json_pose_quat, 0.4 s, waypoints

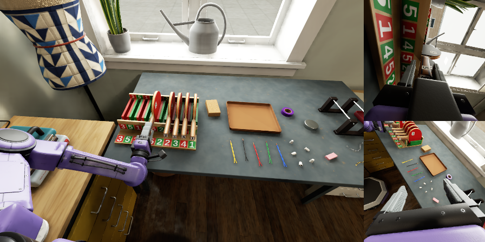R 446 -492 320, 53 60 -60, 85 -33 41, 94. L 555 247 86, 100 9 0, 0 0 100, 44. Camera 129 15 638, 67 13 -73, 20 -98 0
{"right": {"position": [0.446, -0.492, 0.320], "rotation": [0.067, -0.687, -0.575, -0.440], "gripper": 0.094}, "left": {"position": [0.555, 0.247, 0.086], "rotation": [0.476, 0.477, 0.522, 0.522], "gripper": 0.044}}

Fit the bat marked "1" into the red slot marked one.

{"right": {"position": [0.446, -0.492, 0.321]}, "left": {"position": [0.487, 0.222, 0.087], "rotation": [0.477, 0.476, 0.522, 0.523]}}
